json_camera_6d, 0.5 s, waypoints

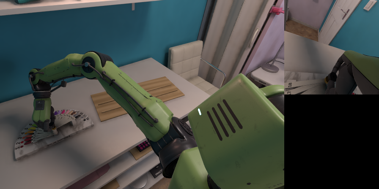R -397 144 719, -4 77 64, 11 64 -76, 6, tips 17 30 106, 18 59 107, 6 45 64, -10 42 57. Base. Camera 659, 4 -77 -64
{"arm": {"position": [-0.397, 0.144, 0.719], "rotation": [0.993, -0.038, 0.115, 0.112, 0.637, -0.763], "gripper": 0.006, "thumb": [0.017, 0.030, 0.106], "index": [0.018, 0.059, 0.107], "middle": [0.006, 0.045, 0.064], "ring": [-0.010, 0.042, 0.057]}, "base": [0.000, 0.000, 0.000]}

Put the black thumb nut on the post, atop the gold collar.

{"arm": {"position": [-0.397, 0.147, 0.723], "rotation": [0.995, -0.025, 0.100, 0.093, 0.638, -0.765], "gripper": 0.000, "thumb": [0.018, 0.033, 0.105], "index": [0.019, 0.056, 0.106], "middle": [0.006, 0.045, 0.064], "ring": [-0.010, 0.041, 0.058]}, "base": [0.000, 0.000, 0.000]}
